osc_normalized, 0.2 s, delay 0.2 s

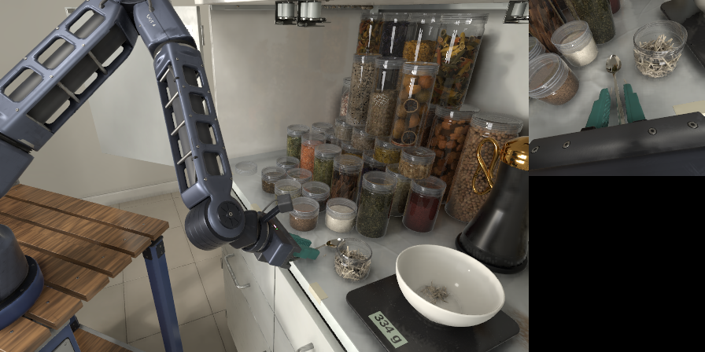R 713 218 17, 60 59 -54, 70 -71 -1, 22. Camera 818 -293 453, -33 83 -46, 93 37 0

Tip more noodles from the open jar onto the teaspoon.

[0.027, -0.027, 0.102, 0.006, -0.013, 0.014, -0.25]
